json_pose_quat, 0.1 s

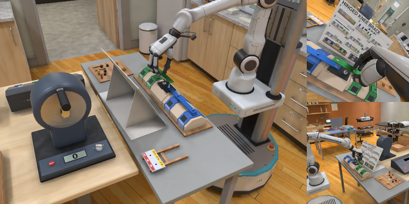R 558 -83 140, 1 1 -100, 100 5 1, 19, tips 21 45 176, 34 86 178, 9 86 178, -14 60 79, -31 59 72. Base. Camera 1108 1013 825, -34 -73 -59, -91 41 2
{"arm": {"position": [0.558, -0.083, 0.140], "rotation": [0.001, -0.689, -0.725, -0.006], "gripper": 0.019, "thumb": [0.021, 0.045, 0.176], "index": [0.034, 0.086, 0.178], "middle": [0.009, 0.086, 0.178], "ring": [-0.014, 0.060, 0.079], "little": [-0.031, 0.059, 0.072]}, "base": [0.000, 0.000, 0.000]}

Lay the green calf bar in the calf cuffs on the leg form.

{"arm": {"position": [0.557, -0.114, 0.138], "rotation": [-0.002, -0.690, -0.724, -0.002], "gripper": 0.004, "thumb": [0.022, 0.059, 0.172], "index": [0.033, 0.079, 0.176], "middle": [0.009, 0.079, 0.176], "ring": [-0.014, 0.061, 0.079], "little": [-0.030, 0.059, 0.072]}}
